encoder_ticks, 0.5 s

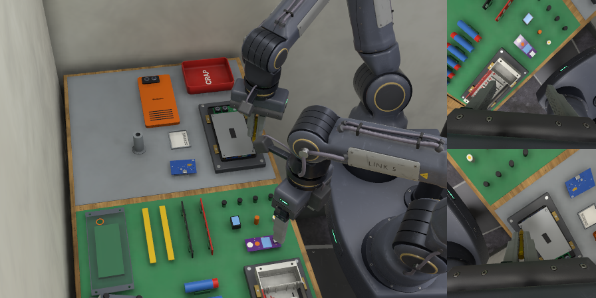R joints 0 17 34 112 -28 68 -22, 355 -97 93, 0 0 -100, 94 -34 0, 7. L joints -30 -4 -6 114 -19 79 -14, 311 180 156, 0 0 -100, -68 -73 0, 88. Torso joints 398. Base. Camera 512 827 1069, -7 -67 -74, -100 5 4
2047,2238,2434,3321,1731,2824,1793,7,1709,2005,1978,3343,1829,2945,1887,88,398,0,0,2048

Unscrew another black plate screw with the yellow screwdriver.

1947,2225,2315,3318,1761,2814,2551,4,1710,2005,1978,3343,1830,2944,1887,88,398,0,0,2048
